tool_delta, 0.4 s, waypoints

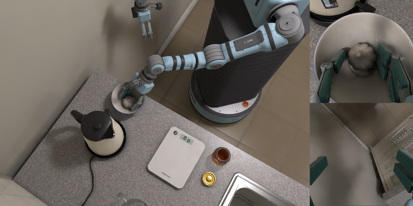R -74 1185 806, 0 100 0, 23 0 -97, 120. L -138 1237 459, -51 78 -36, -58 -1 81, 63. Camera 1280, -2 94 34, 100 2 0

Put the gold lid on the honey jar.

R500500500 L524490453502500497501
